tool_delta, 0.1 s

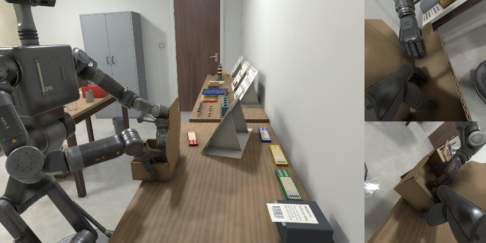R -126 509 877, 31 95 -3, 14 -2 99, 10, tips 16 38 122, 21 63 125, 4 63 125, -12 62 121, -28 63 109. L -118 517 1031, -4 100 -2, -17 1 98, 58, tips 15 -7 125, 21 -79 125, 4 -80 125, -13 -80 122, -28 -82 110. Base. Camera 535, -1 31 95, 100 4 0

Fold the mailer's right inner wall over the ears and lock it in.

R499501500500500500490t502522491i499487496m500492497r500497499l500499501 L501506510498501500498t499500500i500500500m501505500r500499500l500500500 B500500500
